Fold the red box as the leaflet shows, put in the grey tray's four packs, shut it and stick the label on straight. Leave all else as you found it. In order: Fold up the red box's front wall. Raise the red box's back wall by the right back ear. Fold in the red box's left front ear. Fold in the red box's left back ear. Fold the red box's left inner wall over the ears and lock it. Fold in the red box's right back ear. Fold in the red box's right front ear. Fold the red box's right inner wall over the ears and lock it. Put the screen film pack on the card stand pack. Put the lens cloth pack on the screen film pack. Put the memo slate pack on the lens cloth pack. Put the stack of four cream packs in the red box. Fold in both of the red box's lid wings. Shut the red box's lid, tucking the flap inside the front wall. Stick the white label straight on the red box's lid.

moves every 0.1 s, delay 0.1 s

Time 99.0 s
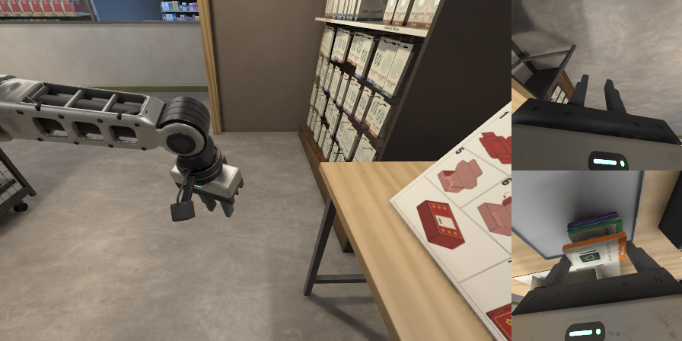C536 R665582265465594499503500400098e627529220 L481585333510597524408500538030e405520308

R500515498
R500510499500500500512
R500504500
hold
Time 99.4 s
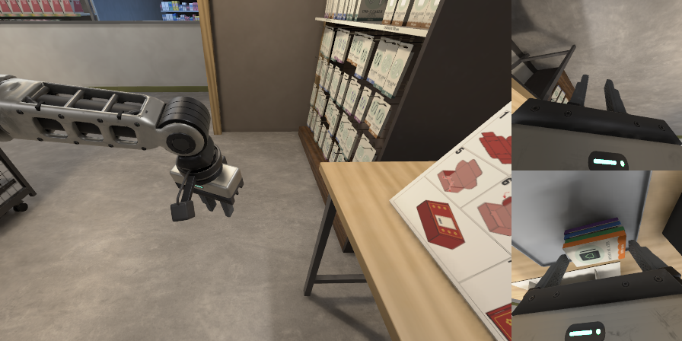C536 R665586264465594499503500400110e627530219 L481585333510597524408500538030e405520308

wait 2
R500501500
R500505500500500496500
R500511499500500491500
R500515499500500487500
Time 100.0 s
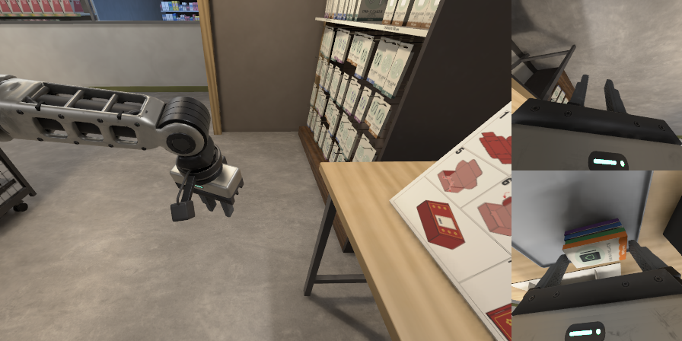C536 R665588264469595499503500400110e627531216 L481585333510597524408500538030e405520308

R500516500500500485500
R500516501501500486500
R500515501501500487500
R500511501500500490500
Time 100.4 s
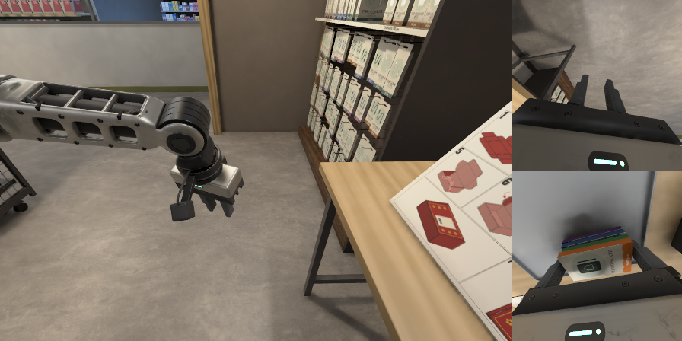C536 R665595264490599500503500400110e627534207 L481585333510597524408500538030e405520308

hold
hold
hold
R500501500500500500495
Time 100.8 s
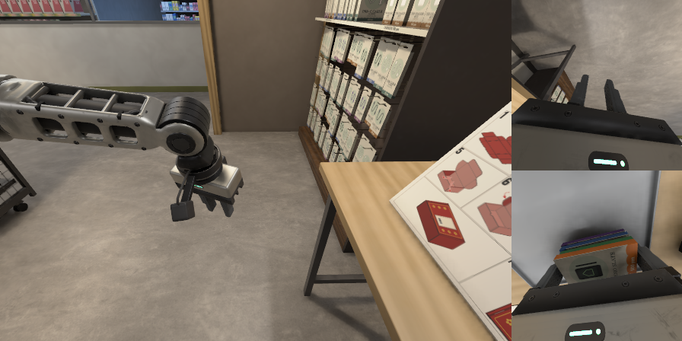C536 R665596264496600499503500400110e626534205 L481585333510597524408500538030e405520308

hold
R500500499500500500495
hold
R500500500500500500495
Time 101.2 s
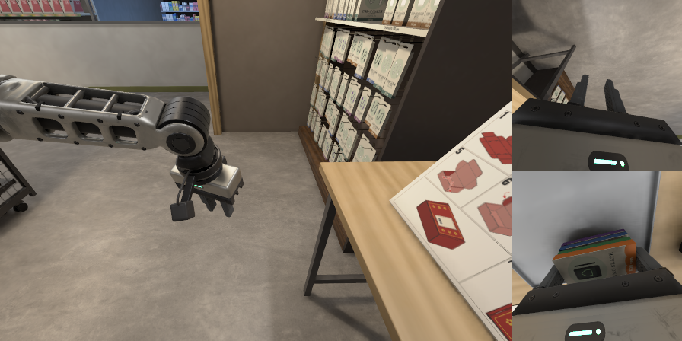C536 R665596264496600500503500400100e626534205 L481585333510597524408500538030e405520308

hold
R500500500500500500495
hold
R500494500
R500482500
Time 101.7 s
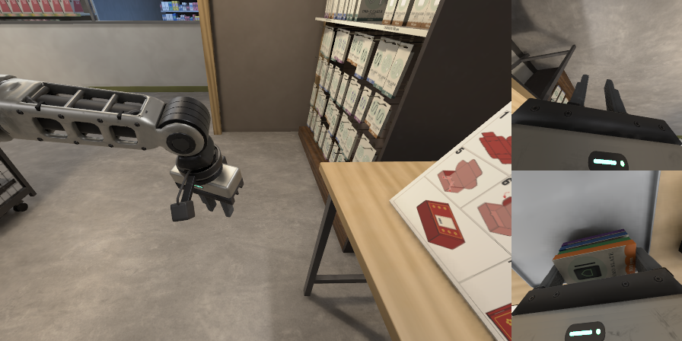C536 R665596264497600500503500400100e626534205 L481585333510597524408500538030e405520308

R500473500
R500470500
R500470501
R500470501
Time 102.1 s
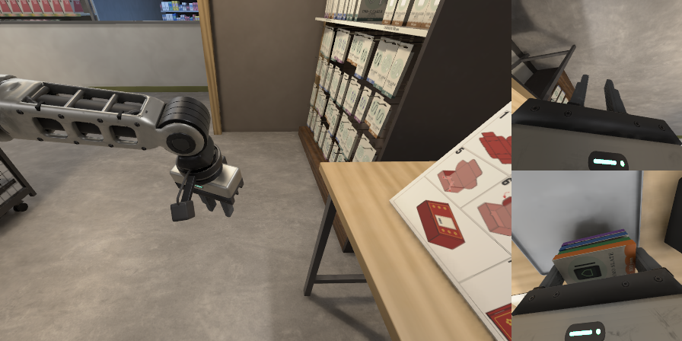C536 R665585264497600500503500400100e626534205 L481585333510597524408500538030e405520308

R500477500
R500489500
hold
hold
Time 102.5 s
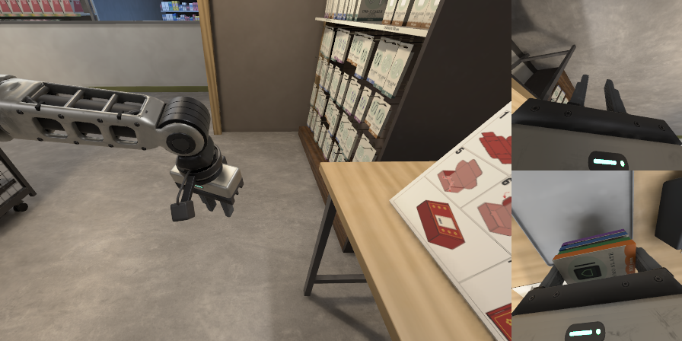C536 R665578264497600500503500400100e626533206 L481585333510597524408500538030e405520308

hold
R500499500 L500499500
R500494500e500494500 L500494500e500495500
R500487500e500487500 L500487500e500488500
R499481500e500481500 L500481500e500481500
R499477500e500478500 L500477500e500478500
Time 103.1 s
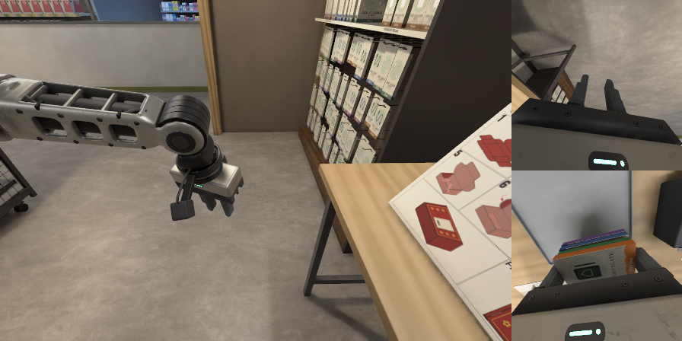C536 R665577264497600500503500400100e626531206 L481584333510597524408500538030e405519308

R500472500e500476501 L500473500e500475499
R500473499e500477501 L499474500e499476499
R500477499e500478500 L499477500e500478500
R500477500e500478500 L500478500e500478500
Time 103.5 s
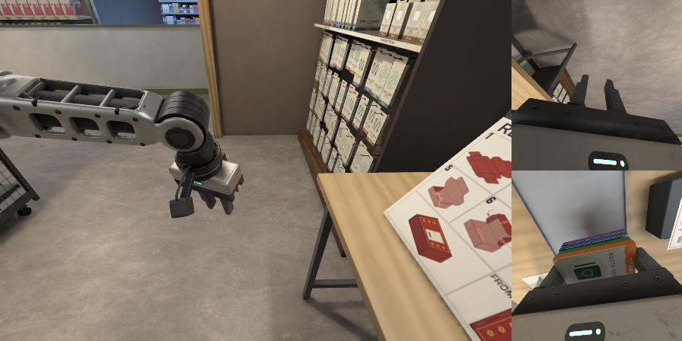C536 R665576264496600500503500400100e626531206 L480583333510597524408500538030e405518308

R500477500e500478501 L500478500e500478500
R500478500e500478500 L500479500e500479500
R500479500e500478500 L500479500e500479500
R500479500e500478500 L500480500e500479500
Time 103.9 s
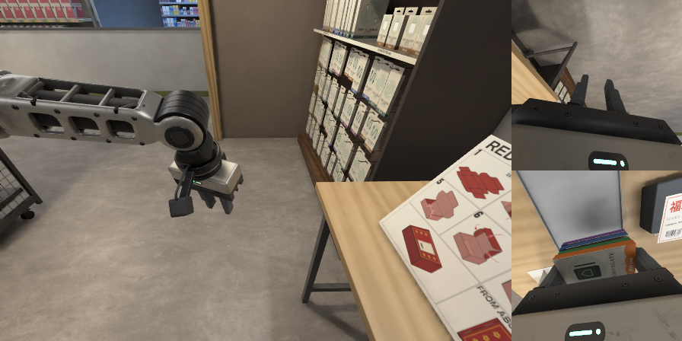C536 R665576264497600500503500400100e626531206 L480583333510597524408500538030e405519308

R500478500e500478500 L500479500e500478500
R500478500e500478500 L500479500e500478500
R500479500e500478500 L500478500e500478500
R500481500e500479500 L500481500e500479500
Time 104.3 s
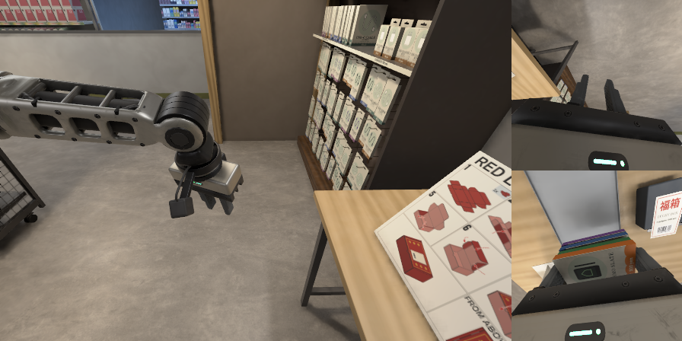C536 R665576264497600500503500400100e626531206 L481583333510597524408500538030e405519308

R500487500e500482500 L500487500e501483501
R500493500e500490500 L500494500
hold
hold
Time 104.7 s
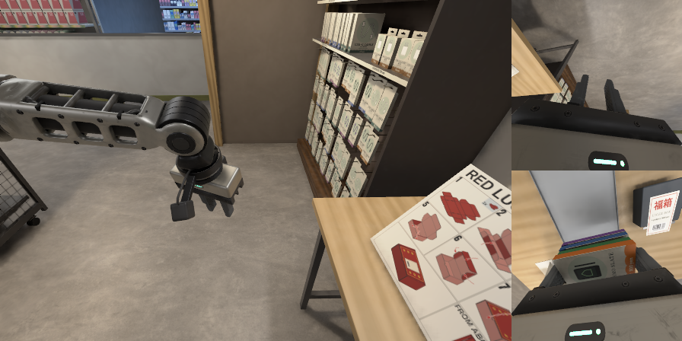C536 R665578264496600500503500400100e626533206 L481585333510597524408500538030e405520309

hold
hold
R491477504
R482456507
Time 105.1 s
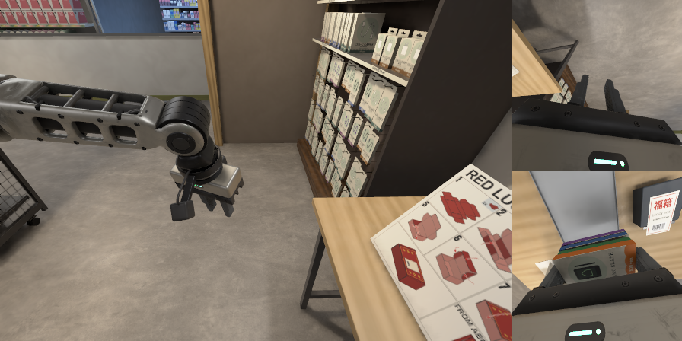C536 R663574265496600500503500400100e626532206 L480584333510597524408500538030e405520308

R474450511
R469457514499503500500
R463470520499511500500
R456483524499520500500
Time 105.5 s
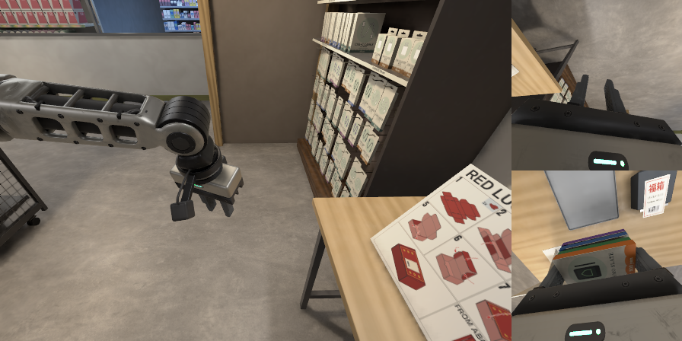C536 R650556271497600500495500400100e627529209 L481584333510597524408500538030e405520308

R452493526499523500500
R451497527499523500500
R451500527499523500500e500489517
R451500528500523500500e499486519
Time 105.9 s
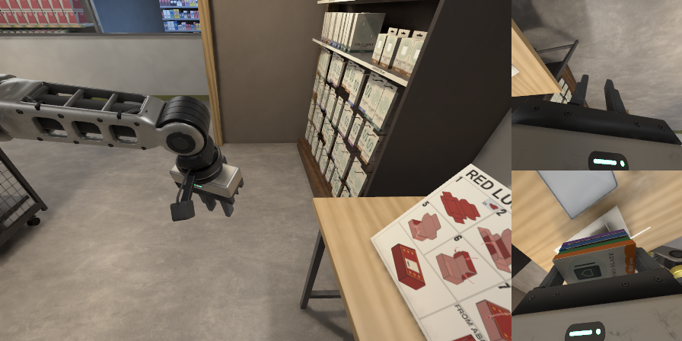C536 R630555282498600499462498407100e627525216 L481584333510597524408500538030e405520308

R451500528500523500500e498485522
R451500527499523500500e496483528
R452502527499523500500
R452505527500523500500
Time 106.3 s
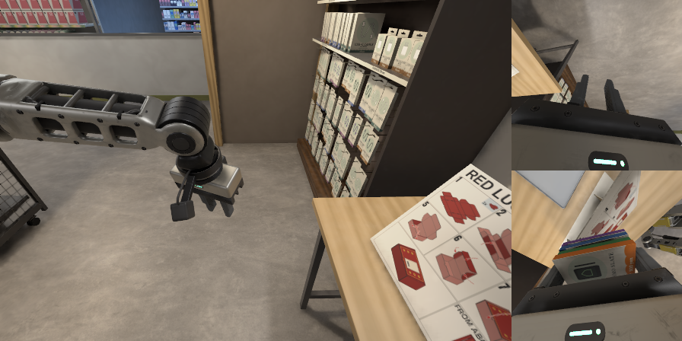C536 R609555294499600498433498425100e625518227 L481584333510597524408500538030e405520308

R453513526500523500500
R454520525500523500500
R456525524500523500500e489493533
R458528523499523500500e487494534
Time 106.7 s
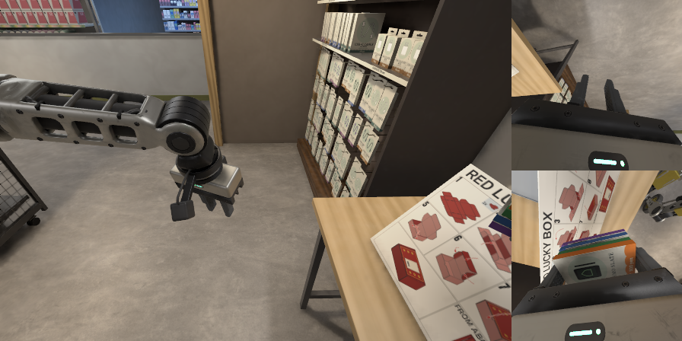C536 R589563305499600498412498452100e621514241 L481584333510597524408500538030e405520308

R459530522499523500500e485497535
R459531522500523500500e482499536
R459530522500523499500
R459529522500523499500
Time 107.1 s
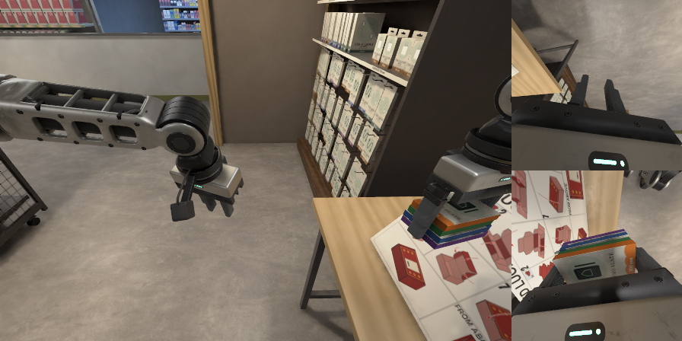C536 R573574313499600497402498480100e616513253 L481584333510597524408500538030e405520308

R458530522500523500500
R459530522500523500500
R459530523500523499500
R462528521500521499500e468511531
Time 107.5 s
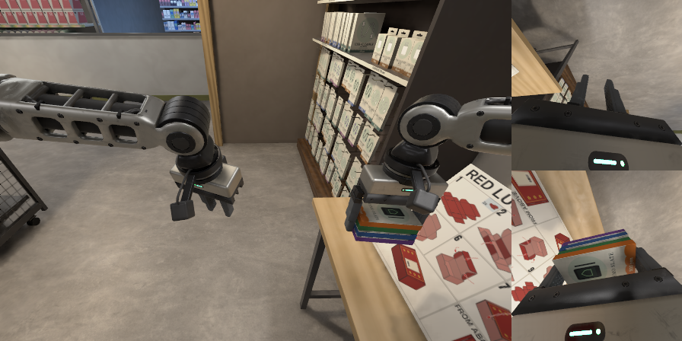C536 R552589323499600496402500518100e601518274 L481584333510597524408500538030e405520308

R476517513500513500500e479505518
R492505505
hold
hold
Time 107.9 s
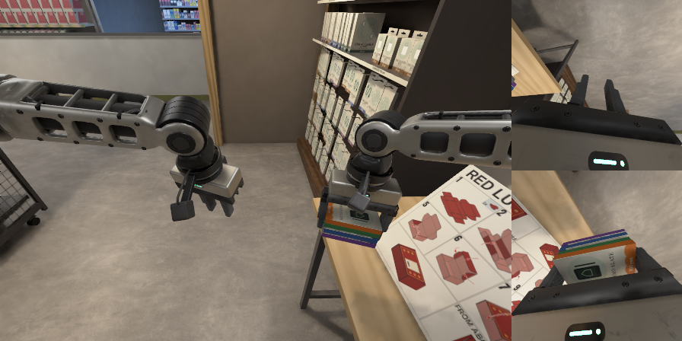C536 R546593327499600496404500529100e595519279 L481584333510597524408500538030e405520308

hold
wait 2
B499500500
R500500500 B497500499
B496500498
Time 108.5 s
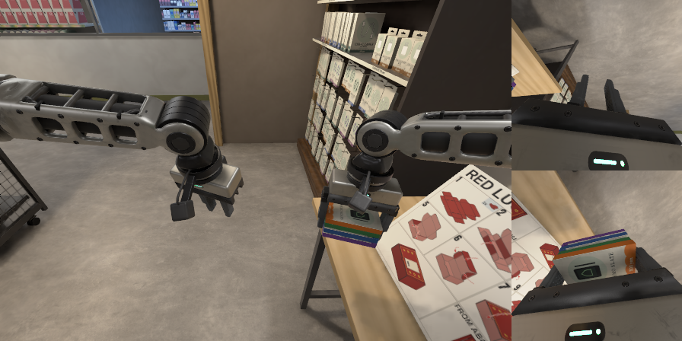C536 R546593327499600496404500529100e595519279 L481585333510597524408500538030e405520308

B495500497
B494500496
B492500495
B491500495
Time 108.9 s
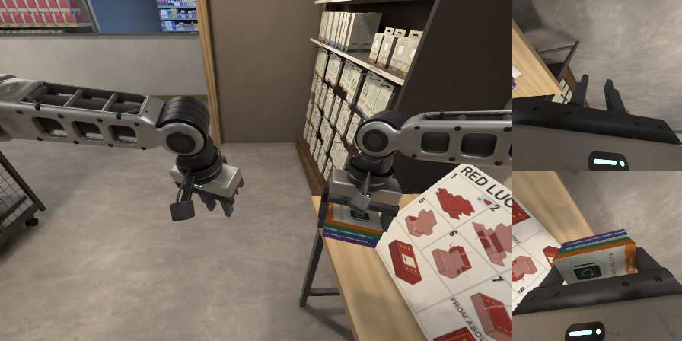C536 R546593327499600496404500529100e595519278 L481585333510597524408500538030e405520308

B491500495
B490500494
B490500494
B490500494
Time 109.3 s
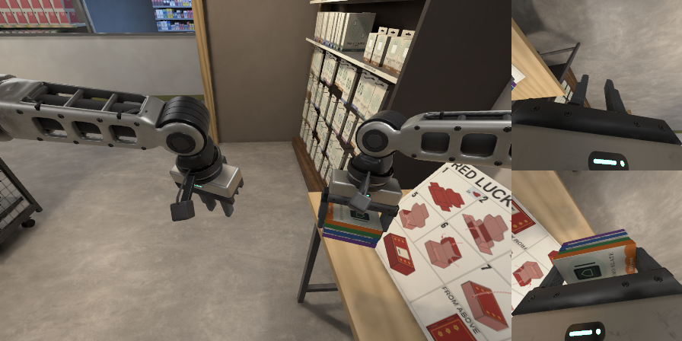C536 R546593327499600496404500529100e595519278 L481584333510597524408500538030e405520308

B490500494
B490500494
B491500494
B492500495
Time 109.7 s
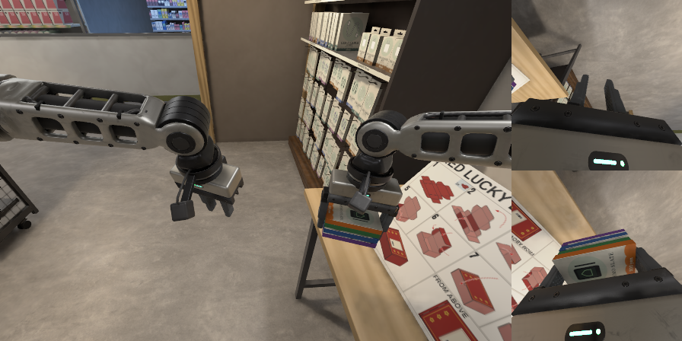C536 R546593327499600496404500529100e595519279 L481584333510597524408500538030e405520309

B493500496
B494500497
B496500497
B497500498
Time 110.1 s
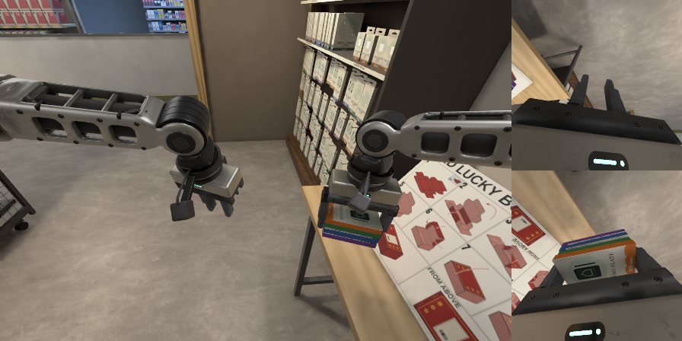C536 R546593327499600496404500529100e595519279 L481584333510597524408500538030e405520309

hold
hold
B498500499
B496500498
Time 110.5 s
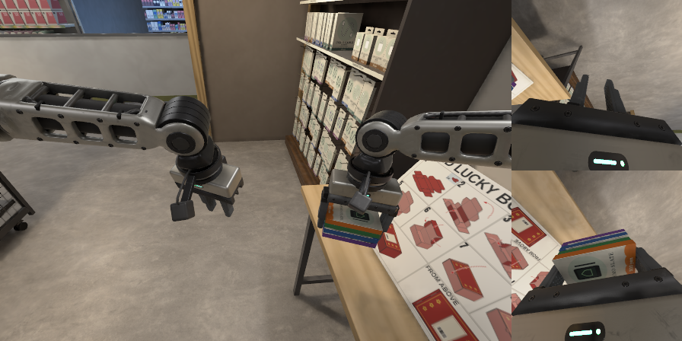C536 R546593327499600496404500529100e595519278 L481585333510597524408500538030e405520308

B495500497
B494500496
B492500495
B491500495
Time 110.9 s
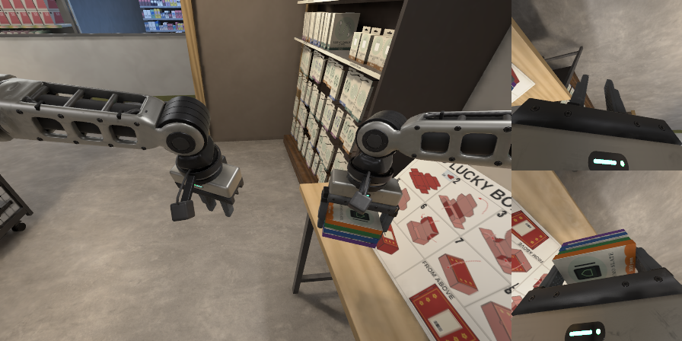C536 R546593327499600496404500529100e595519278 L481585333510597523408500538030e405520308

B491500495
B490500494
B490500494
B490500494
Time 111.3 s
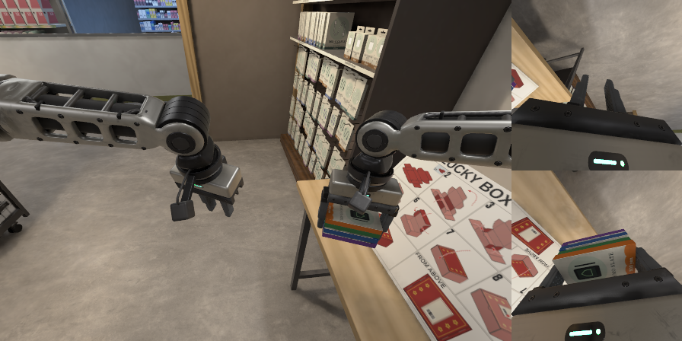C536 R546593327499600496404500529100e595519278 L481584333510597524408500538030e405520308

B490500494
B490500494
B491500494
B492500495
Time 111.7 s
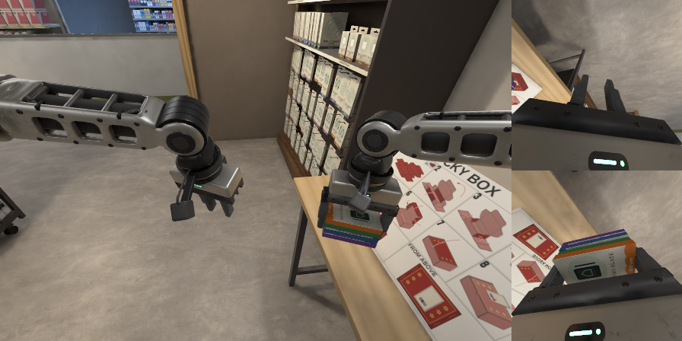C536 R546593327499600496404500529100e595519279 L481584333510597524408500538030e405520309

B493500496
B494500497
B496500497
B497500498
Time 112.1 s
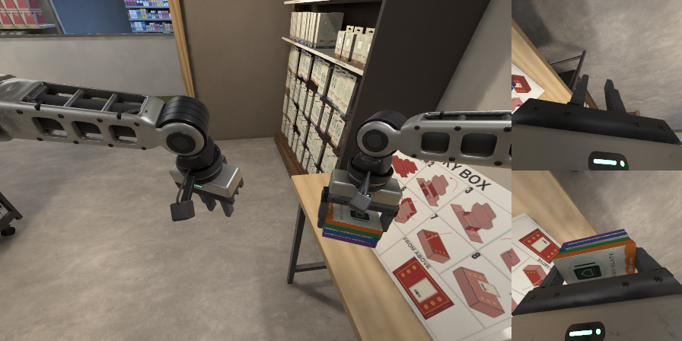C536 R546593327499600496404500529100e595519279 L481584333510597524408500538030e405520309

hold
hold
B498500499
B496500498
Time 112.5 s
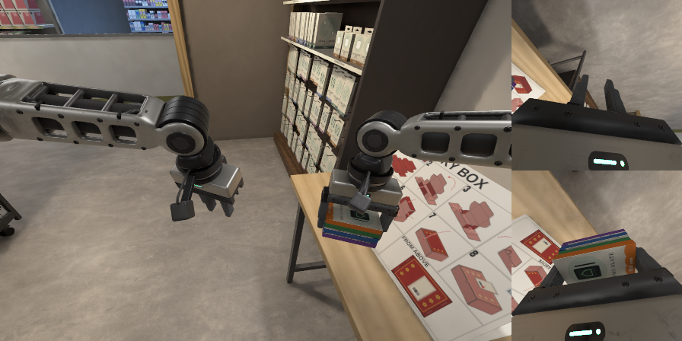C536 R546593327499600496404500529100e595519278 L481585333510597524408500538030e405520308

B495500497
B494500496
B492501495
B491501495
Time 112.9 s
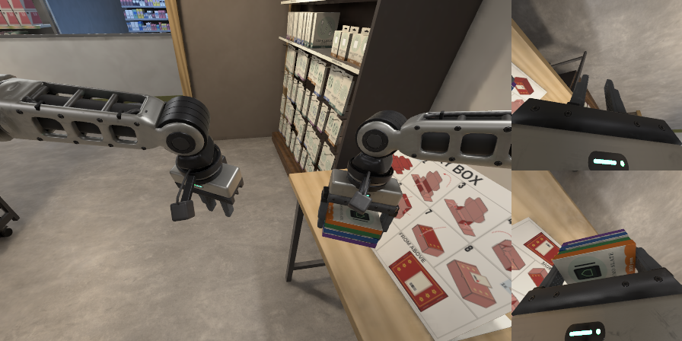C536 R546593327499600496404500529100e595519278 L480585333510597523408500538030e405520308

B491500495
B490500494
B490500494
B490500494
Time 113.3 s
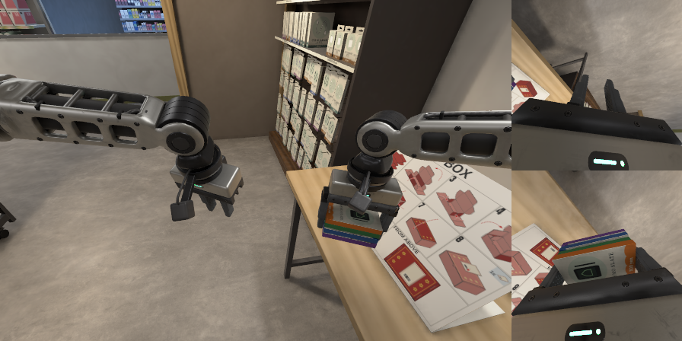C536 R546593327499600496404500529100e595519279 L480584333510597524408500538030e405520308

B490500494
B490500494
B491500495
B492500495
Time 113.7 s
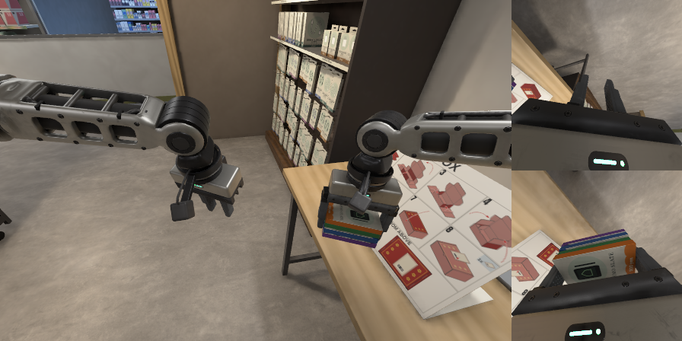C536 R546593327499600496404500529100e595519279 L481584333510597524408500538030e405520309

B493500495
B494500496
B495500498
B497500499
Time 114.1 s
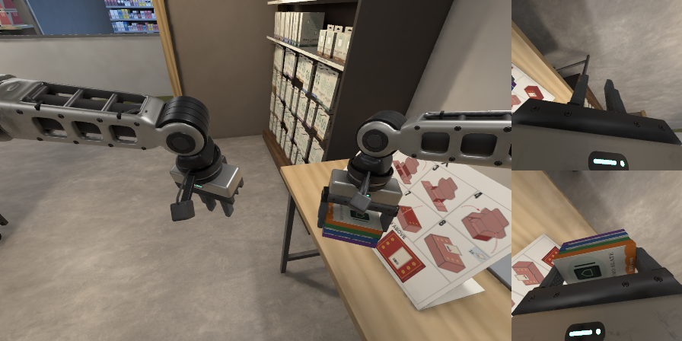C536 R546593327499600496404500529100e595519279 L481584333510597524408500538030e405520308

hold
B499500499
B498500499
B497500498
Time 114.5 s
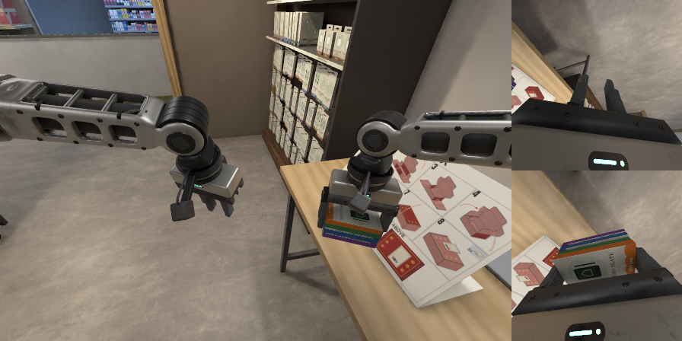C536 R546593327499600496404500529100e595519278 L481584333510597524408500538030e405520308

B495500497
B494500496
B492500495
B491500495
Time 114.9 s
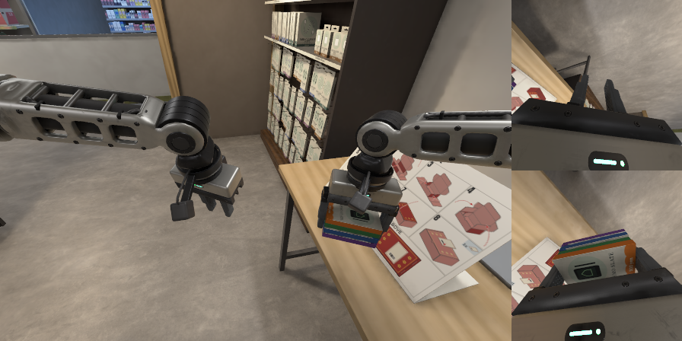C536 R546593327499600496404500529100e595519278 L481584333510597524408500538030e405520308

B491500495
B490500494
B490500494
B490500494
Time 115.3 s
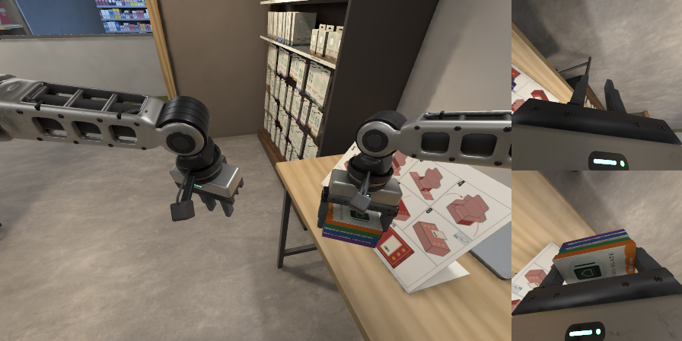C536 R546593327499600496404500529100e595519278 L481584333510597524408500538030e405520308

B490500494
B490500494
B491500494
B492500495
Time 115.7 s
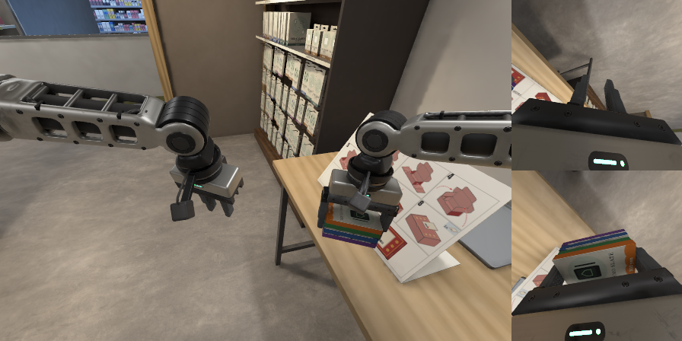C536 R546593327499600496404500529100e595519279 L481584333510597524408500538030e405520309

B493500496
B494500497
B495500497
hold
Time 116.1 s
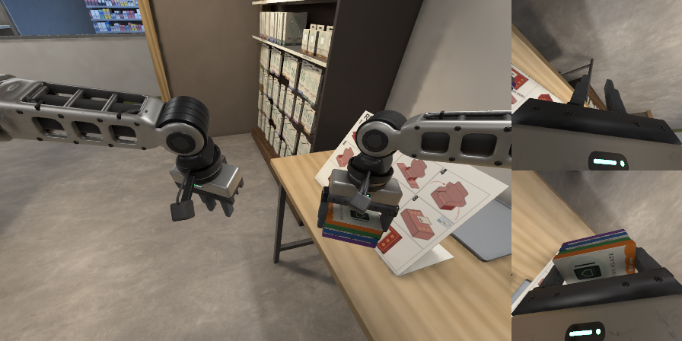C536 R546593327499600496404500529100e595519279 L481584333510597524408500538030e405520309

B499500499
B499500499
B498500499
B496500498
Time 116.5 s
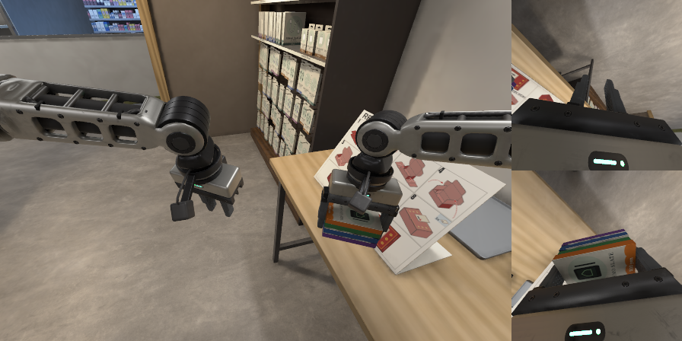C536 R546593327499600496404500529100e595519278 L481584333510597524408500538030e405520308

B495500497
B494500496
B493500496
B491500495
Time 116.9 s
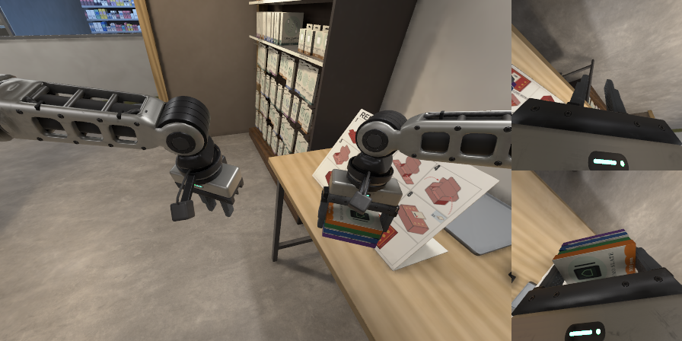C536 R546593327499600496404500529100e595519278 L481584333510597524408500538030e405520308

B490500495
B490500494
B490500494
B490500494
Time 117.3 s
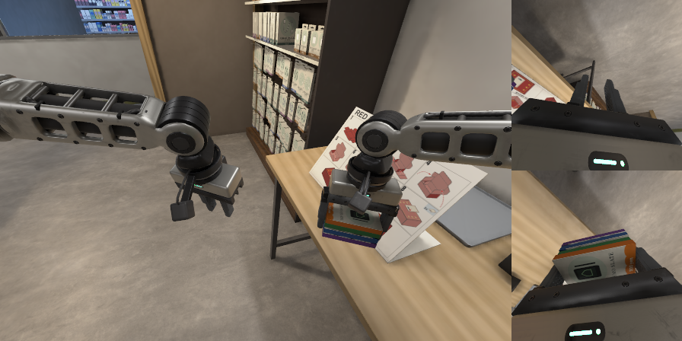C536 R546593327499600496404500529100e595519279 L481584333510597524408500538030e405520308

B490500494
B490500494
B491500494
B492500495
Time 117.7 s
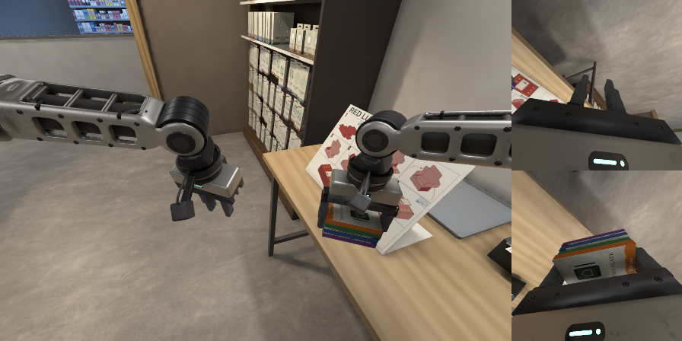C536 R546593327499600496404500529100e595519279 L481584333510597524408500538030e405520308

B493500496
B494500497
B496500497
B497500498
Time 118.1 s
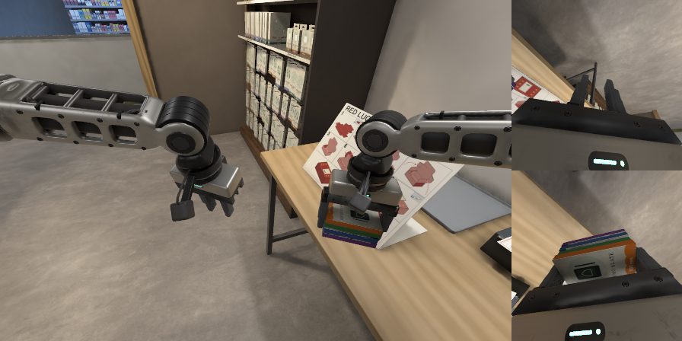C536 R546593327499600496404500529100e595519279 L481584333510597524408500538030e405520309

hold
hold
B498500499
B496500498
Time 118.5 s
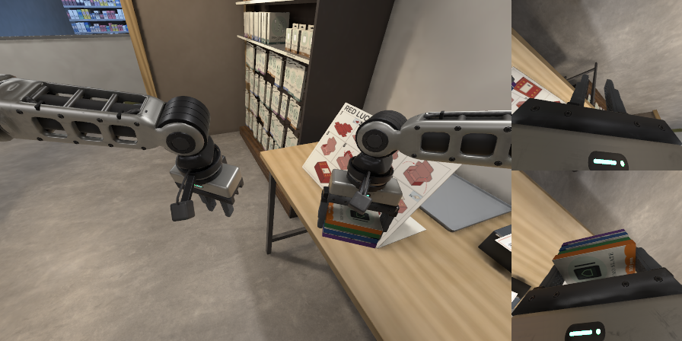C536 R546593327499600496404500529100e595519278 L481585333510597524408500538030e405520308

B495500497
B494500496
B493500495
B491500495
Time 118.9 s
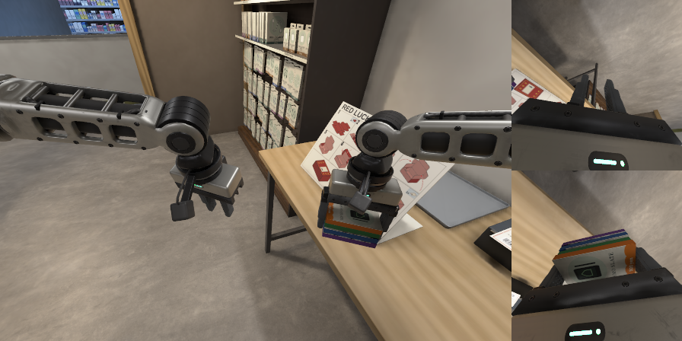C536 R546593327499600496404500529100e595519278 L481584333510597524408500538030e405520308

B490500495
B490500494
B490500494
B490501494
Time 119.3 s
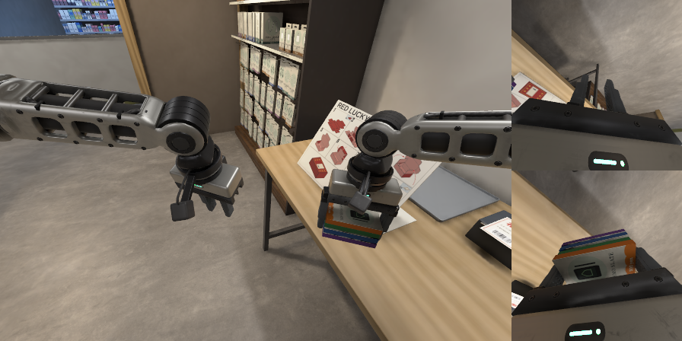C536 R546593327499600496404500529100e595519278 L481584333510597524408500538030e405520308

B490501494
B490500494
B491500495
B492500495
